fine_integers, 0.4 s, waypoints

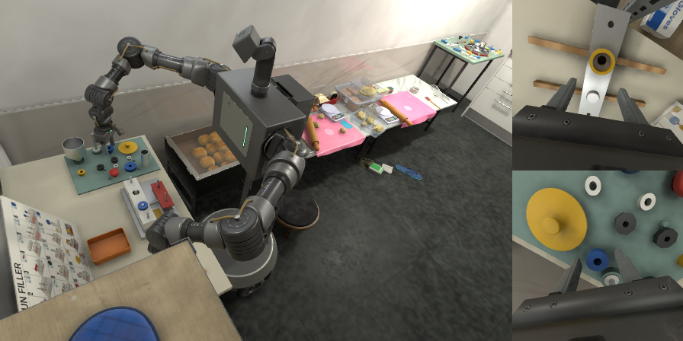R 528 -421 38, 0 0 -100, 64 77 0, 58. L 534 312 68, 0 0 -100, 97 24 0, 72. Base. Camera 684 779 1118, -48 -52 -71, -83 53 17
52755,-42066,3800,-10601,-29571,-19,5819,53392,31210,6833,-19328,-24760,18,7180,0,0,0

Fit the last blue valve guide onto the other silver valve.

52756,-42062,3798,-10738,-29578,3,99,53386,31240,6770,-19330,-24760,22,7180,17,0,1
